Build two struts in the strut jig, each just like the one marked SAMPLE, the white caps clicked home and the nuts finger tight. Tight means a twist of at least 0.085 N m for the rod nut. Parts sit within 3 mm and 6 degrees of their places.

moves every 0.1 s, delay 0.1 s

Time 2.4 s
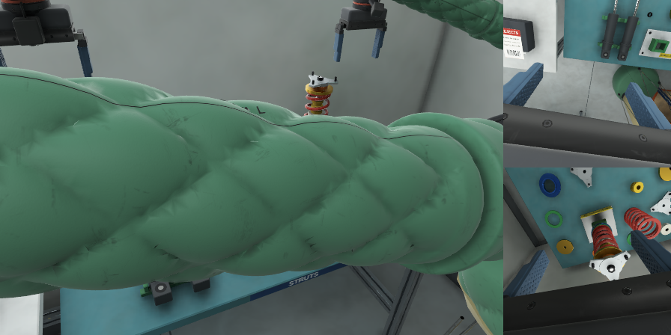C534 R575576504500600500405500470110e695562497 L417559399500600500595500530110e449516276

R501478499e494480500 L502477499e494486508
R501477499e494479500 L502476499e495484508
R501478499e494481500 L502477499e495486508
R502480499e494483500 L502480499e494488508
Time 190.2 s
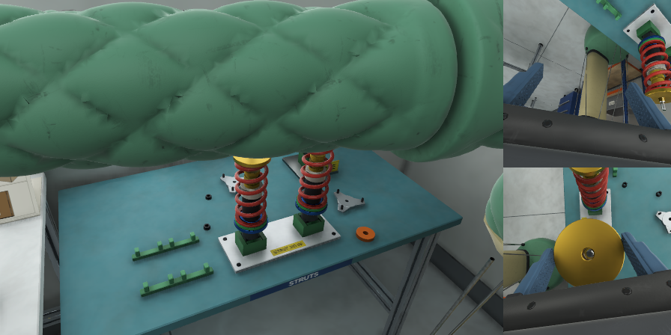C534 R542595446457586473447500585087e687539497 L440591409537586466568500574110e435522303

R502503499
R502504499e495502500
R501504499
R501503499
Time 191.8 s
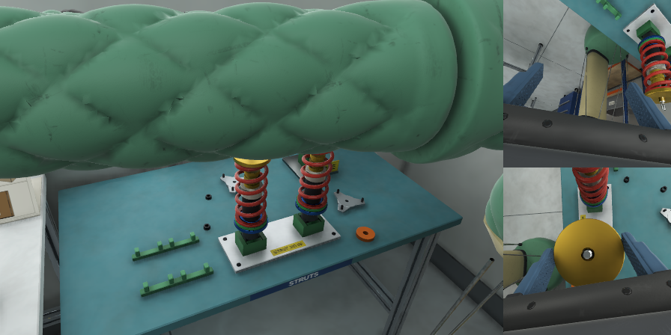C534 R543604446457586473447500585087e687543496 L440591409537586466568500574110e436522303

R502504499
R502504499
R502504499
R501503499
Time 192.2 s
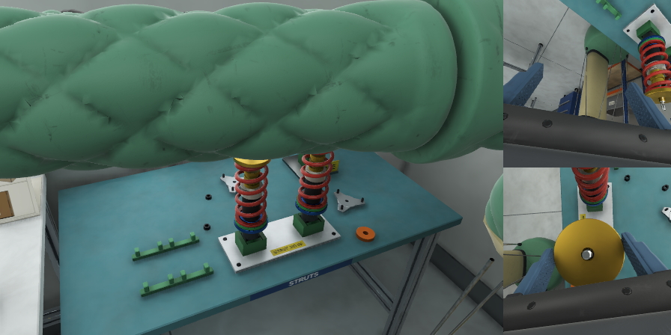C534 R543607446457586473447500585087e687545496 L440591409537586466568500574110e436522303

R501503499
R501503500
R502504500
R502504499
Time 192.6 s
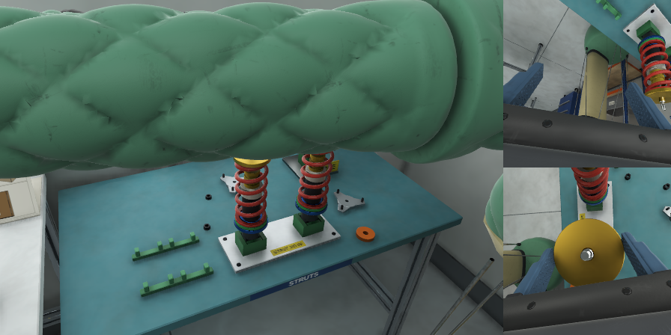C534 R543609446457586473447500585087e687546496 L440591409537586466568500574110e435522303

R501502499
hold
hold
R501500499500500500523
hold
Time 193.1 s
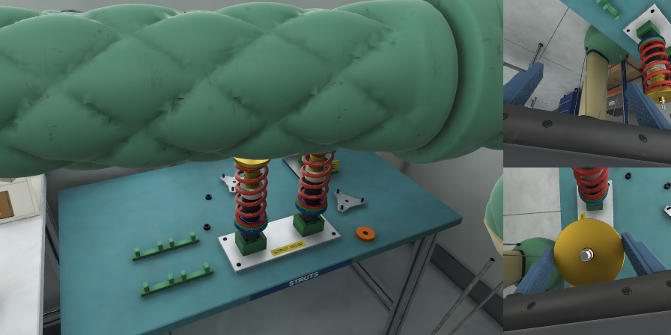C534 R543610446457586473447500585087e687547496 L440591409537586466568500574110e436522303

hold
hold
hold
hold
R511495505
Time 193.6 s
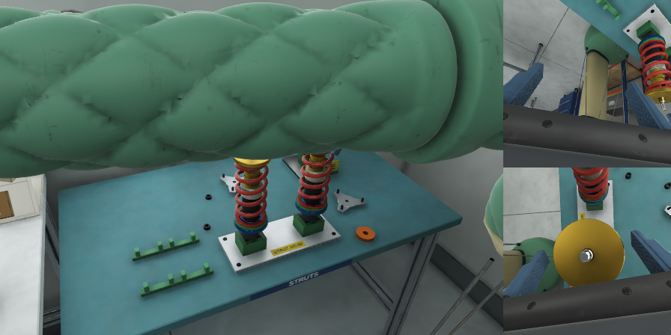C534 R543611446457586473447500585110e687547495 L440591409537586466568500574110e436522303

R522491512
R535489519e534491500
R542492521
R542510513
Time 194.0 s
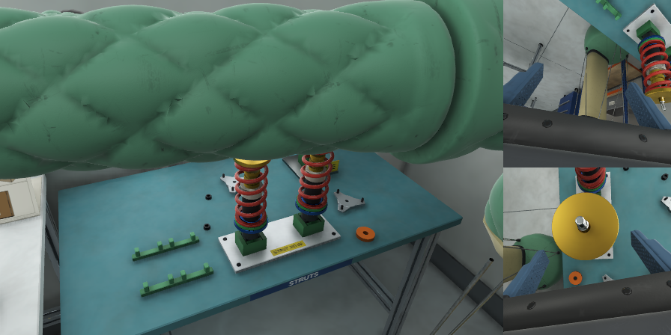C534 R553608451457586473447500585110e696545495 L440591409537586466568500574110e435522303

R537531502 L501498499
R530544494
R527547490e516523492
R525547489
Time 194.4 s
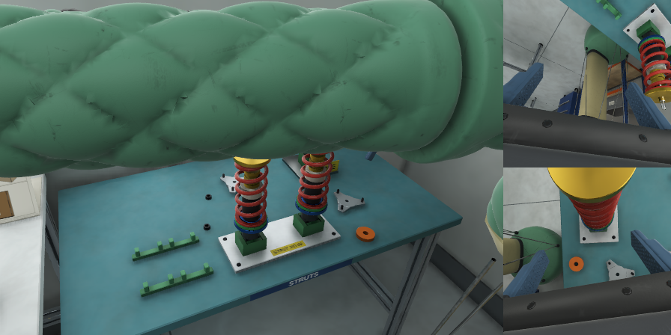C534 R567621452457586473447500585110e711550492 L440591409537586466568500574110e436522303

R526548489
R528549489
R527547490
R527547490e512521490
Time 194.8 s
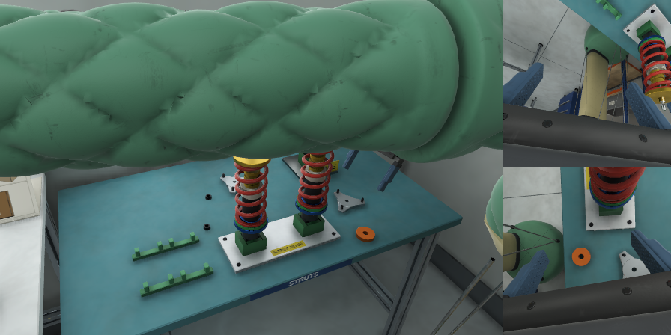C534 R578642448457586473447500585110e720560488 L440591409537586466568500574110e435522303

R524546490
R519545490
R512541491
R504532494
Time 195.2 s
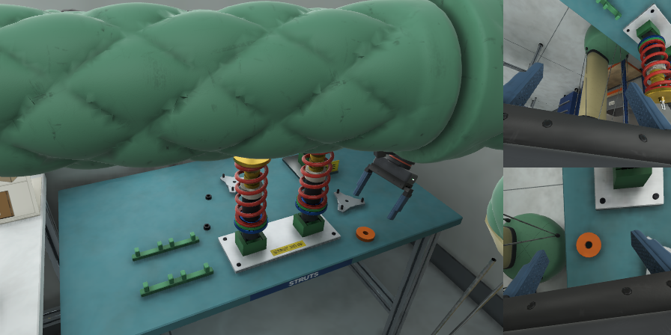C534 R586661444457586473447500584110e726570483 L440591409537586466568500574110e435522303

R500525495
R499512498
R500503499
hold
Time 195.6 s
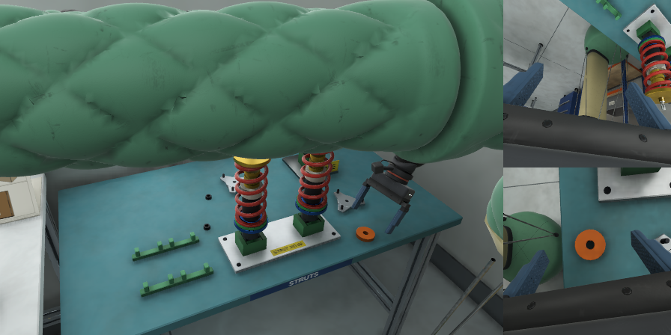C534 R586670443457586473447500585110e725576480 L440591409537586466568500574110e435522303

hold
R499508498500500500466e490503502
R497518496e486509500
R495524495e484514498
R495525496
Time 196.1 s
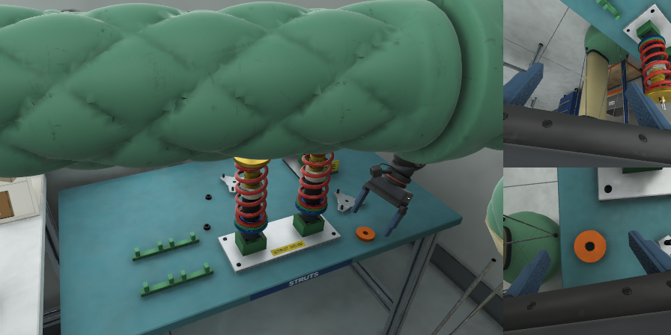C534 R585674442457586473447500585093e723578480 L440591409537586466568500574110e435522303

R497519497
R499510497
hold
R501500499
